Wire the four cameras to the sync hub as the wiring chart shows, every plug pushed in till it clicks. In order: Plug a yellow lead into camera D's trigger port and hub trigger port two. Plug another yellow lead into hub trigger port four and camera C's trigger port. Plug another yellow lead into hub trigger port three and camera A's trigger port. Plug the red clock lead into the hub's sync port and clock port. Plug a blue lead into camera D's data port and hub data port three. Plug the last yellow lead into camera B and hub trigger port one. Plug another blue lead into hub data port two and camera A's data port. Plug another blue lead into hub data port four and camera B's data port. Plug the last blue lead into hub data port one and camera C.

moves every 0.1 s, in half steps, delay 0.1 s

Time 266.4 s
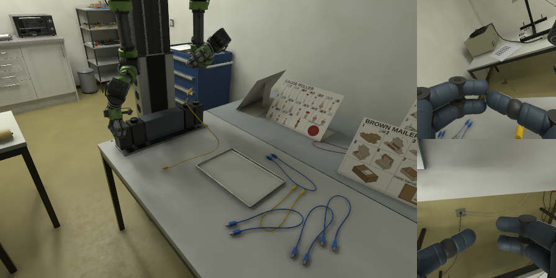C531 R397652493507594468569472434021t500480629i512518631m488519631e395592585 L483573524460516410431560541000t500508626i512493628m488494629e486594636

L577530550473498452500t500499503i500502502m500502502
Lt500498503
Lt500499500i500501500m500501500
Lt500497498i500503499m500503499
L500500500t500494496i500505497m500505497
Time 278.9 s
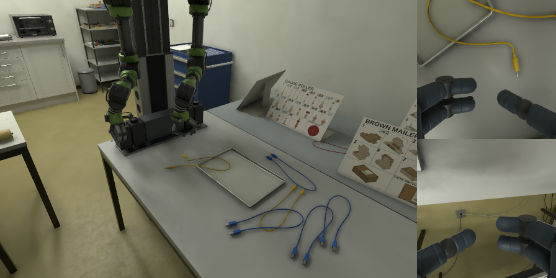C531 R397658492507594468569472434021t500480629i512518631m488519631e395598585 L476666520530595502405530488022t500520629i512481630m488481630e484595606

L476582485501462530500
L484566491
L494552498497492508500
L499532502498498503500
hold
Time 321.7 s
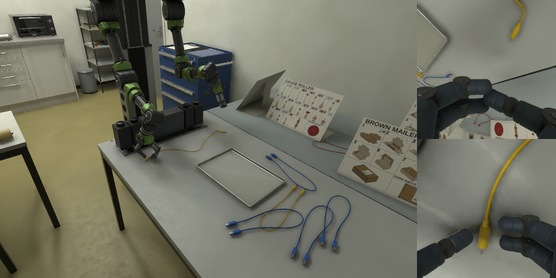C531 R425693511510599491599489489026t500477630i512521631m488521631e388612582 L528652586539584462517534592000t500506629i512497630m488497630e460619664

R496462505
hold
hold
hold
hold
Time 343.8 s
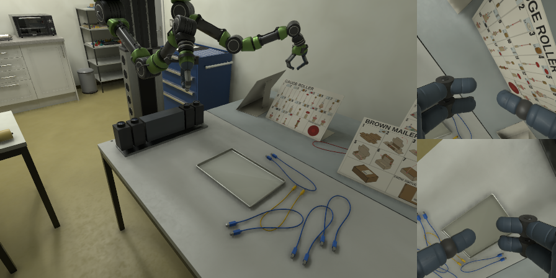C531 R479590484500600500485500599022t500480629i512519630m488519630e427585551 L635602618493600496599508507021t500520629i512481631m488482630e543571644

B550502477
B549502477
B546502478
B542502480
B537502482
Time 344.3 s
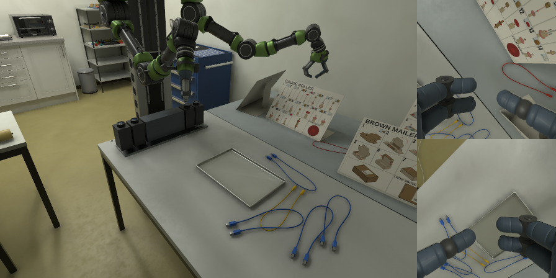C531 R480590457499600500493500600022t500480629i512519630m488519630e433586528 L647602577492600497600508498021t500520629i512481631m488482630e557571611

B531502485
B524501488
B517501492
B509501496
hold
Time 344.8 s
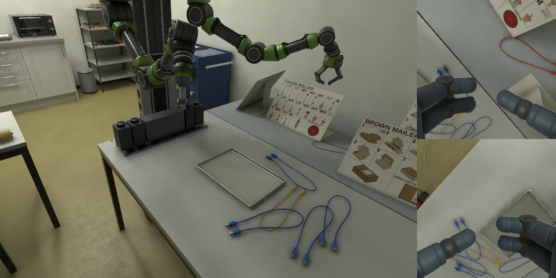C531 R479590442500600500498500600022t500480629i512519630m488519630e436586515 L653602553492600497599508493021t500520629i512481631m488482630e564572592

hold
hold
hold
hold
hold
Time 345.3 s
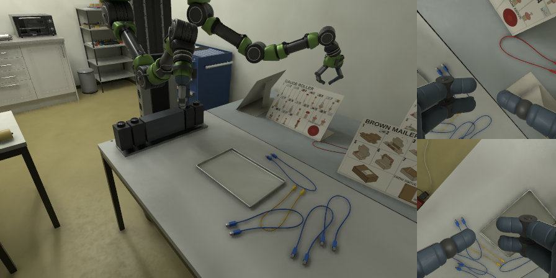C531 R479589442500600500498500600022t500480629i512519630m488519630e437586515 L653601553492600497599508493021t500520629i512481631m488482630e565571591

R497504501 L497502501
R495510504e501510498 L495508504e501508498
R495522504e501522498 L495520504e501520498
R496532503e502534496 L496532503e502532496
R497544501e502542496 L497542501e502540496
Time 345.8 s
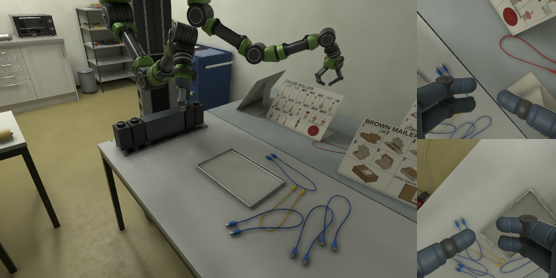C531 R479592442500600500499500600022t500480629i512519630m488519630e437588515 L653604552492600497599508493021t500520629i512481631m488482630e565573591

R498554499e501548498 L497552501e501546498
R497562501e499554502 L496560500e498550499
R497558501e499552502 L495556502e499550497
R496552503e500550500 L495552502e501548498
R497546501e501546498 L496546503e502544496
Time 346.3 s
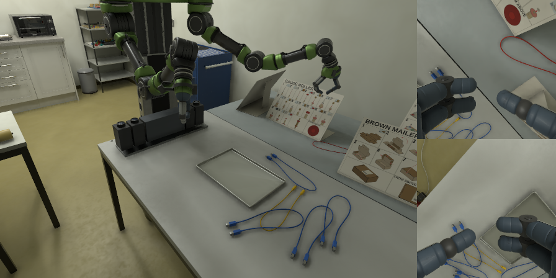C531 R479604442499600500498500600022t500480629i512519630m488519630e436599515 L653616552492600497599508493021t500520629i512481631m488482630e565584591

R497544501e502544496 L497544501e502542496
R497546501e501546498 L497546501e502544496
R497550501e501548498 L497548501e501546498
R496550503e501548498 L497548501e501546498
R496550503e501548498 L496548503e501546498
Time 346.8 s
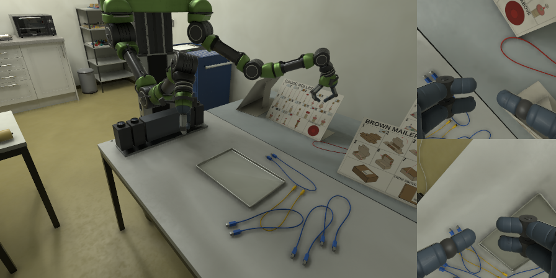C531 R479615442500600500498500600022t500480629i512519630m488519630e436610515 L653627552492600497599508493021t500520629i512481631m488482630e565595591

R497548501e501548498 L496546503e501544498
R497546501e501546498 L496546503e501544498
R497546501e502544496 L497544501e502544496
R497548501e501548498 L497546501e502544496
R497550501e501550498 L496548500e502546496
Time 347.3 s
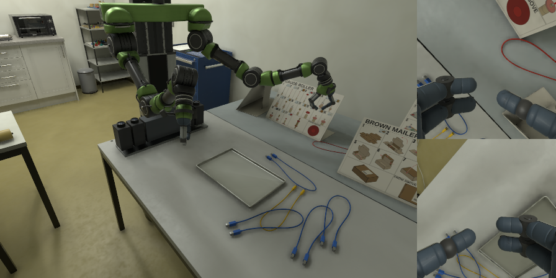C531 R479626442500600500498500600022t500480629i512519630m488519630e436621515 L653638552492600497599508493021t500520629i512481631m488482630e565606591

R497550501e501550498 L496550500e501548498
R497550501e501550498 L496550500e501548498
R497550501e501548498 L497548501e501546498
R497548501e501548498 L497546501e501544498
R497548501e501548498 L497546501e501544498
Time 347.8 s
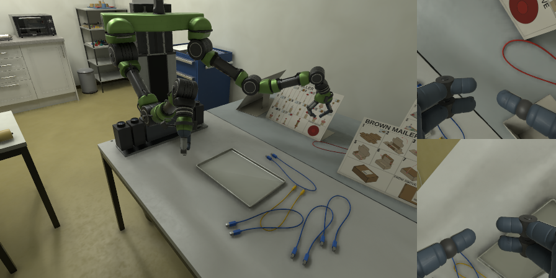C531 R479637442500600500498500600022t500480629i512519630m488519630e436632515 L653649552492600497599508493021t500520629i512481631m488482630e565618591

R496546503e501548498 L496546503e501546498
R497546501e501548498 L496546503e501546498
R497548501e501548498 L497548501e501546498
R497548501e501548498 L497546501e502544496
R497542501e502544496 L497538501e504542497
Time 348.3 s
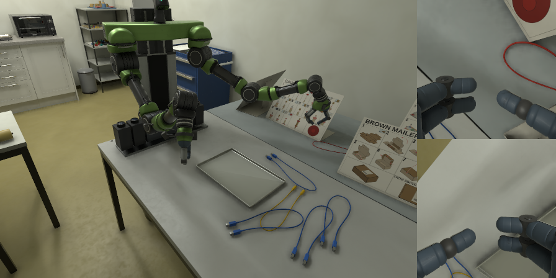C531 R479648442500600500498500600022t500480629i512519630m488519630e437643515 L653660552492600497599508493021t500520629i512481631m488482630e565629591

R497530501e503536495 L497528501e504536497
R497518501e503524495 L497516501e504522497
hold
hold
hold
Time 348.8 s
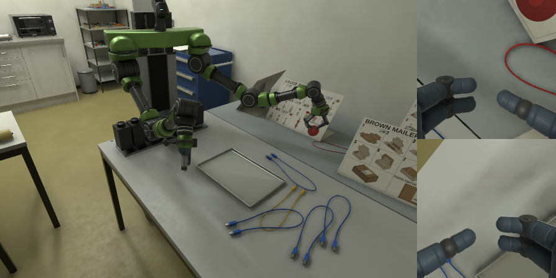C531 R479655442500600500499500600022t500480629i512519630m488519630e437650514 L653667552492600497599508493021t500520629i512481631m488482630e565636591

hold
L504514505501502498500
L512528507503504495500
L524546510505506491500
L530558511504506488500
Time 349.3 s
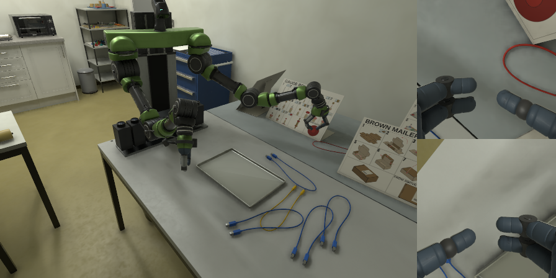C531 R479655442500600500498500600022t500480629i512519630m488519630e437650514 L653668552493600497599507492021t500520629i512481631m488482630e565637591

L532564512504506488500
L526562511
L515552506501502494500
L505542503
L499526502
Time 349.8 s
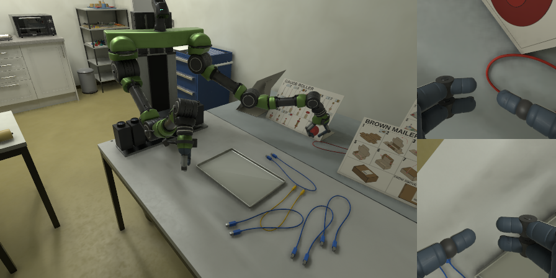C531 R479655442500600500498500600022t500480629i512519630m488519630e437650514 L660682555499600500599501488021t500520629i512481631m488482630e565638592

hold
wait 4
L497496501
hold
hold
L496510503
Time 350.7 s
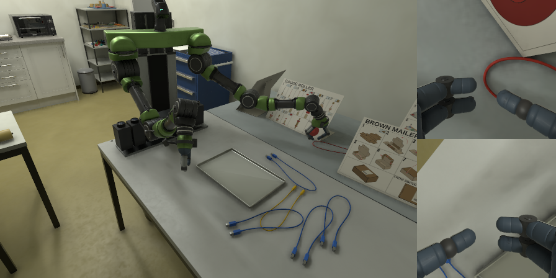C531 R479655442500600500498500600022t500480629i512519630m488519630e437650515 L661685555500600500599500488021t500520629i512481631m488482630e564639592

L494524503499500502500
L493538505
L495540504
L496536503
L497524501
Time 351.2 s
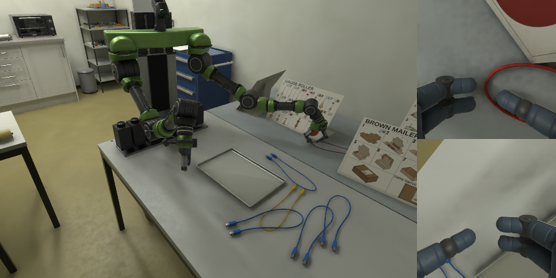C531 R479655442500600500498500600022t500480629i512519630m488519630e437650515 L660692555499600500599501488021t500520629i512481631m488482630e564640593

L497512501
hold
hold
hold
L497498501499500497500t500496501i500505500m500505501
hold
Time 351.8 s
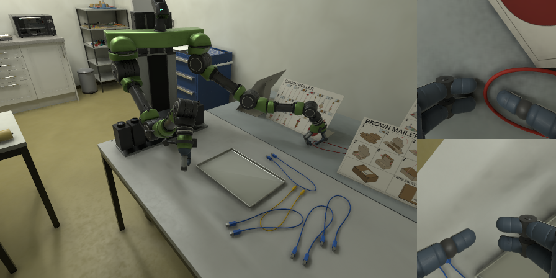C531 R479655442500600500499500600022t500480629i512519630m488519630e437650515 L661695555499600500599501488021t500520629i512481631m488482630e564640593

Lt500495500i500505500m500505500
Lt500495500i500505500m500506500
Lt500495500i500505500m500506500
Lt500495500i500505500m500505500
Lt500495500i500505500m500506500
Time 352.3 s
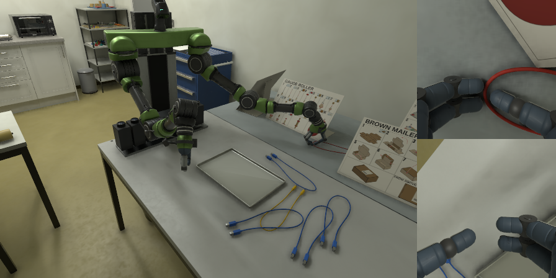C531 R479655442500600500498500600022t500480629i512519630m488519630e437650515 L661695555500600500599500488005t500512629i512489631m488490631e564641593

Lt500495500i500505500m500505500
Lt500495500i500505500m500506500
Lt500495500i500505499m500506499
Lt500495500i500506499m500505499
L492494498t500498499i500503499m500502499
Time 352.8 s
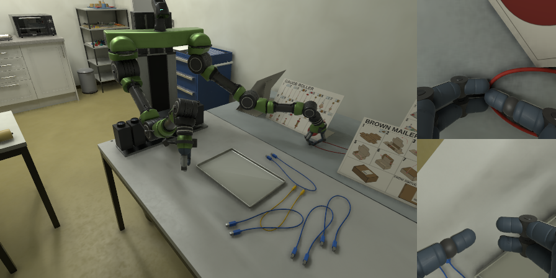C531 R479655442500600500499500600022t500480629i512519630m488519630e437650515 L661695555500600500599500488000t500507630i512494631m488496632e564641593

L481486492t500495496i500504497m500505497
L469472481t500491493i500507495m500508495
L457456470t500488491i500509494m500510493
L449452464t500489492
L450454462m500509494
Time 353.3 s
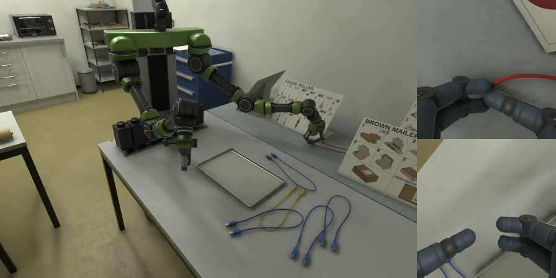C531 R479655442499600500499500600022t500480629i512519630m488519630e437650515 L655690551501600499599499488000t500505629i512496631m488497631e561644592

L460466472
hold
L491492495
hold
hold
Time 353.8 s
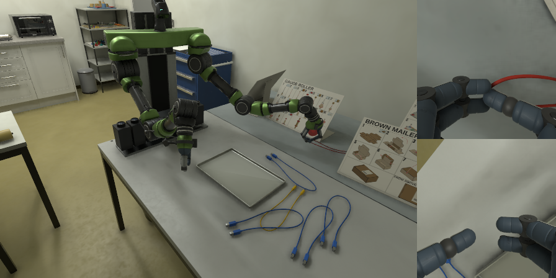C531 R479655442500600500498500600022t500480629i512519630m488519630e437650515 L650685547500600500599500488000t500505629i512496631m488497631e557648590

hold
L497496501
R497492501e500492500 L497490501e501490498
R497484501e500484500 L497482501e501484498
R497476501e500474500 L497474501e501474498
R496468503e500468500 L496466503e501466498
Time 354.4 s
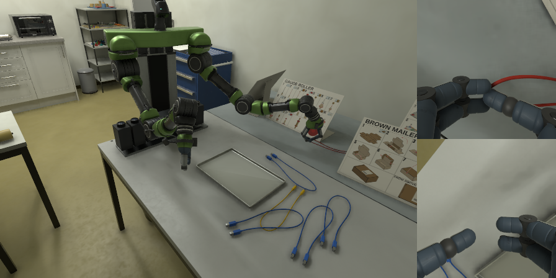C531 R479653442500600500498500600022t500480629i512519630m488519630e437649514 L650683547500600500599500488000t500505629i512496631m488497631e557647590

R497460501e500458500 L496460503e501458498
R497452501e501452498 L497452501e501450498
R497446501e502446496 L497444501e502446496
R497438501e502444496 L497436501e502444496
R497440501e502444496 L497438501e502444496
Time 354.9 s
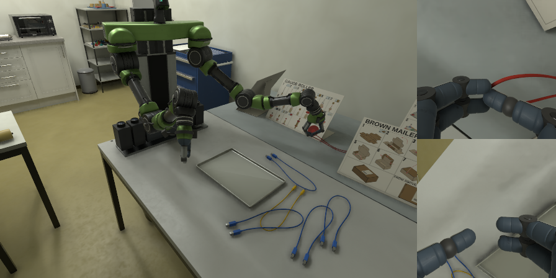C531 R479645442500600500499500600022t500480629i512519630m488519630e437641514 L650675547500600500599500488000t500505629i512496631m488497631e557638590

R497442501e502444496 L497440501e502444496
R497448501e501448498 L497446501e502446496
R497452501e500450500 L497450501e501448498
R497452501e500450500 L497450501e501448498
R497450501e501448498 L497448501e501446498
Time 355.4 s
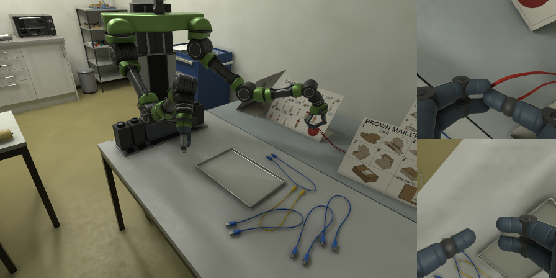C531 R479632442500600500498500600022t500480629i512519630m488519630e437629514 L650662547500600500599500488000t500505629i512496631m488497631e558627589

R497450501e501448498 L497448501e501446498
R497448501e501448498 L497446501e501446498
R496450503e501448498 L497448501e501448498
R496450503e501450498 L497450501e501448498
R497452501e501450498 L497450501e501448498
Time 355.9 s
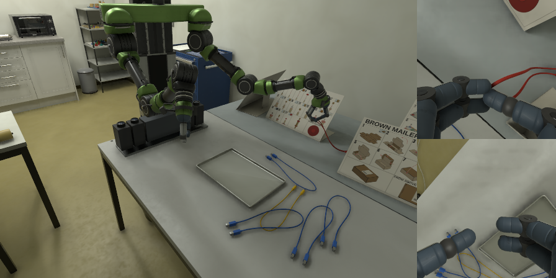C531 R479621442500600500499500600022t500480629i512519630m488519630e437618514 L650651547500600500599500488000t500505629i512496631m488497631e558616589

R497452501e501450498 L496450503e501448498
R497450501e501448498 L496448503e501448498
R497450501e501448498 L496448503e501448498
R496450500e501448498 L497450501e502446496
R496450500e501448498 L497450501e502446496
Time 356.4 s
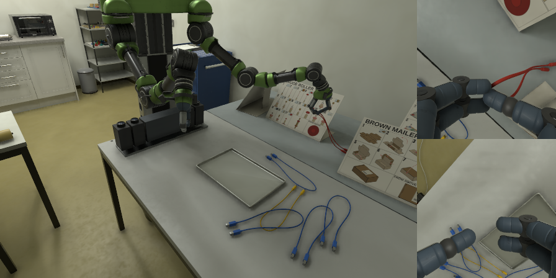C531 R479610442500600500498500600022t500480629i512519630m488519630e437608514 L650640547500600500599500488000t500505629i512496631m488497631e557605590

R497450501e501448498 L497450501e502446496
R496448503e501448498 L497444501e502446496
R496448503e501448498 L497446501e502446496
R496448503e501448498 L497446501e502446496
R497450501e501448498 L497450501e501448498
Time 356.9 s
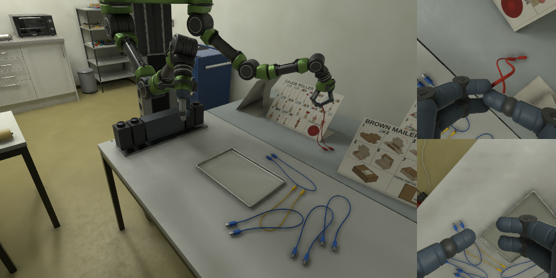C531 R479599442500600500498500600022t500480629i512519630m488519630e437597514 L650629547500600500599500488000t500505629i512496631m488497631e558594589

R497452501e501450498 L497450501e501448498
R497454501e501450498 L496450503e501450498
R497454501e500450500 L496452503e501450498
R497452501e501450498 L496450503e501448498
R496450503e501448498 L497448501e502446496
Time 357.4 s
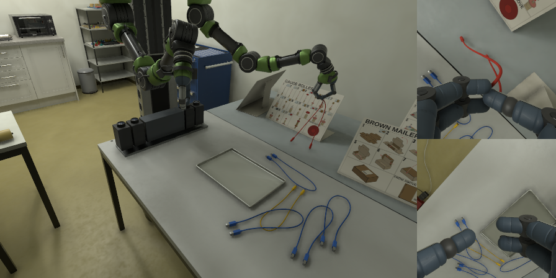C531 R479589442500600500499500600022t500480629i512519630m488519630e437586514 L650619547500600500599500488000t500505629i512496631m488497631e558584590

R495448502e501448498 L496446500e502446496
R495448502e501448498 L496448500e502446496
R496452500e501448498 L496450500e502448496
R497452501e501448498 L497450501e502448496
R497452501e501448498 L496448503e502448496
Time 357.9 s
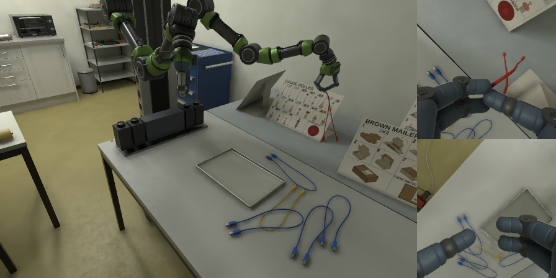C531 R479578442500600500498500600022t500480629i512519630m488519630e437576514 L650608547500600500599500488000t500505629i512496631m488497631e557573590

R497450501e501448498 L496448503e502446496
R496448503e501448498 L496446503e502446496
R496450503e501448498 L497448501e502446496
R496454503e500450500 L497452501e502448496
R497458501e500452500 L497458501e499448497
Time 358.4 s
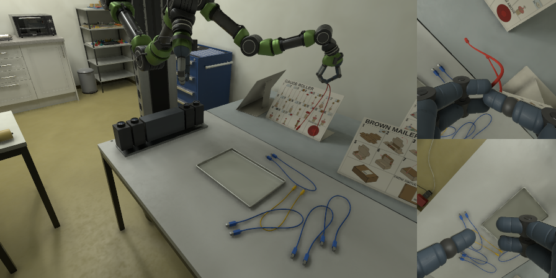C531 R479567442500600500499500600022t500480629i512519630m488519630e437565514 L650597547500600500599500488000t500505629i512496631m488497631e557562590

R497466501e499456502 L495464502e499452497
R496474500e499466502 L495472502e499462497
R495484502 L495480502e501476498
hold
hold
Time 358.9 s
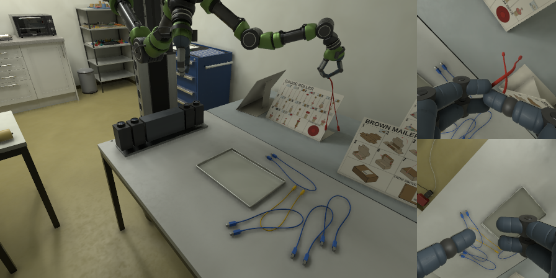C531 R479561442500600500498500600022t500480629i512519630m488519630e437557515 L650591547500600500599500488000t500505629i512496631m488497631e557554590

R497496501
hold
hold
hold
hold
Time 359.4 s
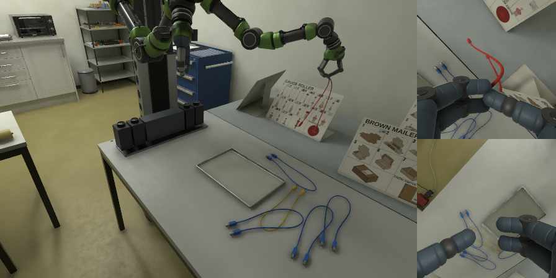C531 R479561442500600500499500600022t500480629i512519630m488519630e437557515 L650591547500600500599500488000t500505629i512496631m488497631e557554590

L497496501
hold
hold
hold
L495496502501500498500
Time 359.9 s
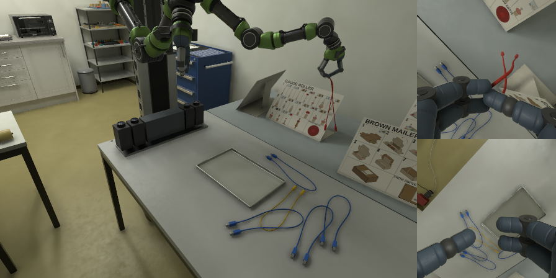C531 R479561442500600500498500600022t500480629i512519630m488519630e437557515 L650591547500600500599500488000t500505629i512496631m488497631e557554590

L485498503504500497500
L472500506506500497500
L457504509513498498500
L445504510517496502500
L435510511520496508500
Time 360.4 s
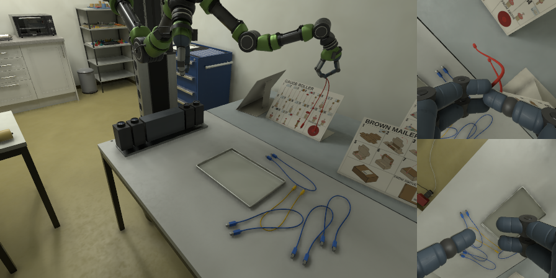C531 R479561442500600500499500600022t500480629i512519630m488519630e437557515 L645592548502600505599499489000t500505629i512496631m488497631e554557590

L431510511521494511500
L426512511516494513500
L425512510511496510500
L414514513506498505500
L398514514506500501500
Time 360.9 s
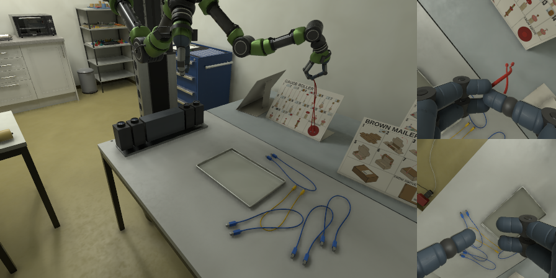C531 R479561442499600500499500600022t500480629i512519630m488519630e437557515 L630595550494598516599507493000t500505629i512496630m488497631e548564588

L381514516508498497500
L367516516511498497500
L357520518512500502500
L348526519514502507500
L342528521511504510500
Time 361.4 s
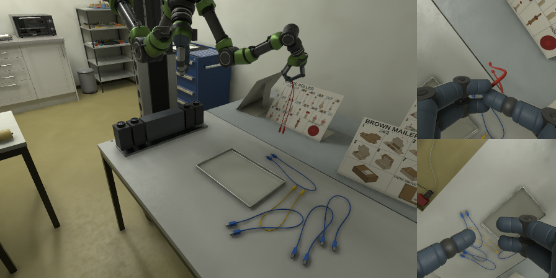C531 R479561442500600500499500600022t500480629i512519630m488519630e437557515 L606598553496598522600506494000t500505629i512497630m488497631e530579593

L338528523507508508500
L337524527503514506500
L333522530500518504500
L331520524498524504500
L335518517496530503500
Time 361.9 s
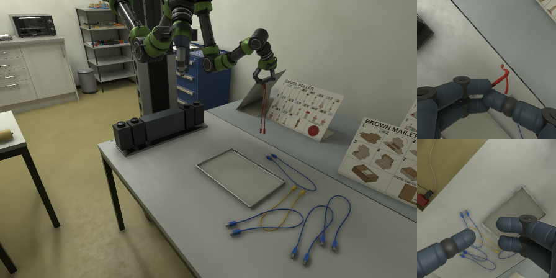C531 R479561442499600500499500600022t500480629i512519630m488519630e437557515 L567605559494596526598511485000t500505629i512497630m488497631e508591604

L347520503496530503500
L359522493495526504500
L371526484493518505500
L380530480489510508500
L384536480486500509500
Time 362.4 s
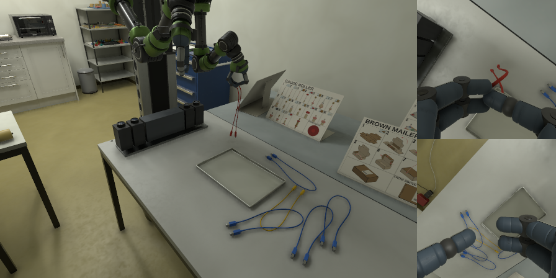C531 R479561441500600500498500600022t500480629i512519630m488519630e437557515 L536610558497597524593511466000t500505629i512497630m488497631e491596620

L383540481484494509500
L378548479485492510500
L373556471487492511500
L374570456490490511500
L376580444491486509500m500509495
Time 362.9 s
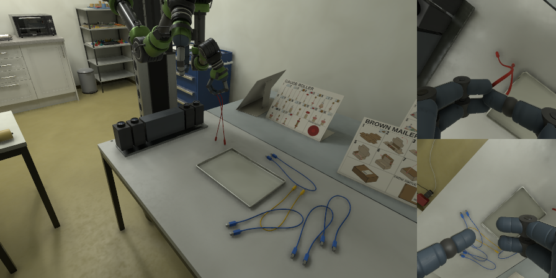C531 R479561442500600500498500600022t500480629i512519630m488519630e437557515 L509620553491599514594513469000t500505629i512497630m488497631e488596630

L387586431487482507500
L396590423486478506500
L407594419484476505500
L415598421482478504500
L424602426482480504500
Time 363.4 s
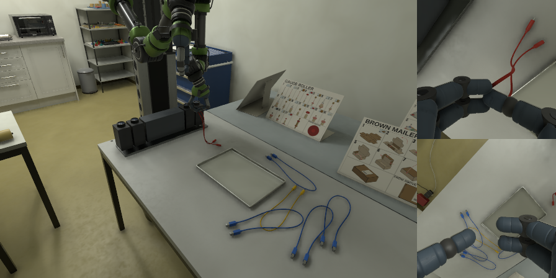C531 R479561441500600500499500600022t500480629i512519630m488519630e437557515 L488637539486599505597515480000t500505629i512497630m488498631e488596625

L427608432485480503500
L432610440488480501500
L435608448493482501500
L439600457496486500500
L443590463
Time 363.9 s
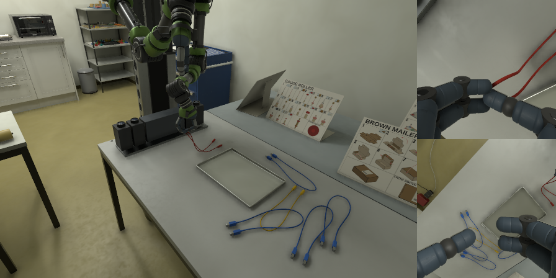C531 R479561441500600500499500600022t500480629i512519630m488519630e437557515 L471663523486599493599514494000t500505629i512497630m488498631e484595613

L451576477500498500500
L457564487499506502500
L468558492501510503500
L473556495501512503500
L481550497504512500500
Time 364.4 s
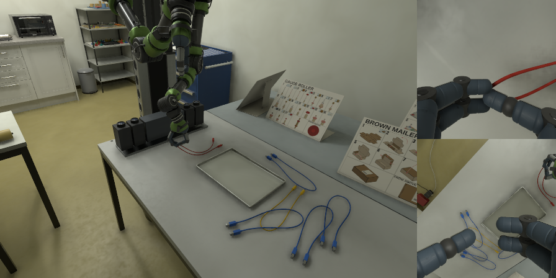C531 R479561441500600500499500600022t500480629i512519630m488519630e437557515 L461680518485599494599514493000t500505629i512497630m488498631e479592601

L486542497507510499500
L489532494507508499500
L493522496507504499500t500490494m500508495
L496512500505502498500t500496496i500502497m500502497
Lt500507499i500492499m500492499
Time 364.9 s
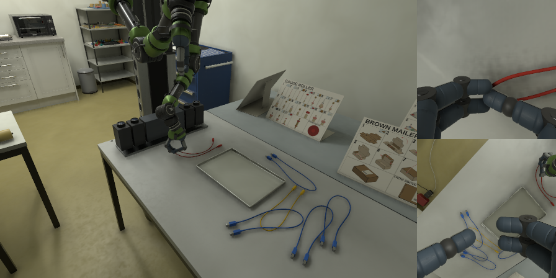C531 R479561441500600500499500600022t500480629i512519630m488519630e437557515 L459688517485599499598515487000t500505629i512497630m488498631e475588591

Lt500512500i500489499m500490499
Lt500514502i500487501m500484501
Lt500510502i500486502m500484501
L500498500i500488501m500487501
Lt500502500i500495500m500495500
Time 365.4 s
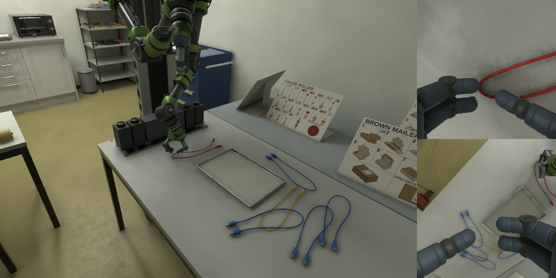C531 R479561441500600500498500600022t500480629i512519630m488519630e437557515 L458688517486599501598514487017t500518629i512484630m488484630e474587590

Li500501500m500501500
Lm500503500
L501496503
L501482503
L499466502m500501500
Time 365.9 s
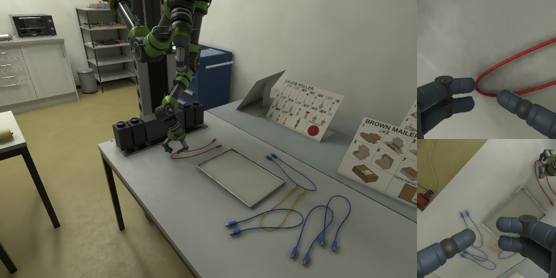C531 R479561441500600500499500600022t500480629i512519630m488519630e437557515 L458688517486599501598514487022t500520629i512481631m488480631e474587590

L499456502
L498454504
L499452502
L501454503
L501468503
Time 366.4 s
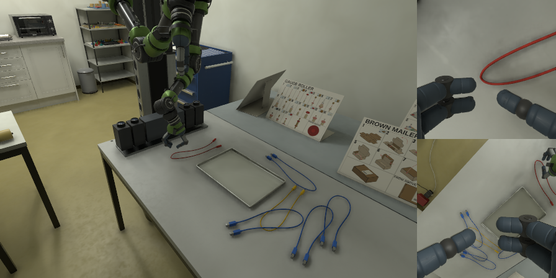C531 R479561441500600500498500600022t500480629i512519630m488519630e437557515 L458679517486599500598514487022t500520629i512481631m488481630e476589595

hold
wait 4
L501500503
L504500502
hold
hold
